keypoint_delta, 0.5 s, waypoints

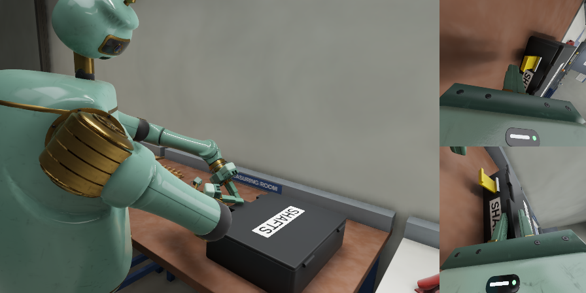R 79 413 893, 97 16 18, 19 -97 -16, 23. L 83 448 1036, 53 71 -45, 54 -70 -46, 0. Base. Camera 509, 1 24 97, 100 -4 0

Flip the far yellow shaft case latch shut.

R500500500500500500500500500 L509518490502498498497504502 B500500500
